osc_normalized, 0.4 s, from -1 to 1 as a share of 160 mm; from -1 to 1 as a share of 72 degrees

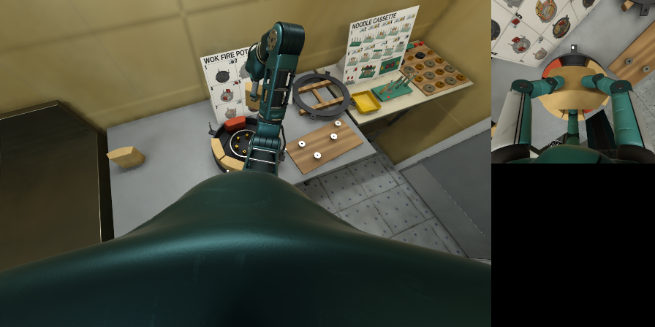R 592 -60 283, 17 -2 -99, -80 -59 -13, 41, tips 0 -25 150, 21 12 150, -32 18 152. Base. Camera 91 -1 744, 41 -1 -91, -2 -100 0

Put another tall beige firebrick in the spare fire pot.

[-0.005, -0.002, -0.188, 0.000, 0.000, 0.000, 0.65, 0.000, 0.000, 0.000, 0.000, 0.000, 0.000, 0.000, 0.000, 0.000, 0.000, 0.000, 0.000]
